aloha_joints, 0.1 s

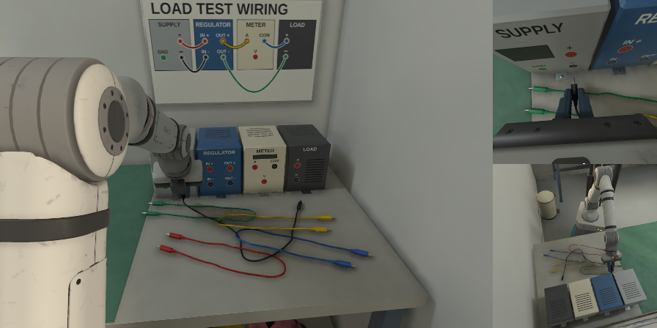R joints -19 21 100 6 30 -10, 646 219 49, 45 21 -87, 43 -90 0, 10. Torso joints 268. Base. Camera 54 -167 480, 84 30 -45, 34 -94 1
[-0.340, 0.364, 1.741, 0.101, 0.522, -0.182, 0.10, 0.268, 0.000, 0.000, 0.000]

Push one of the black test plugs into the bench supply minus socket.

[-0.344, 0.366, 1.738, 0.101, 0.523, -0.179, 0.00, 0.268, 0.000, 0.000, 0.000]
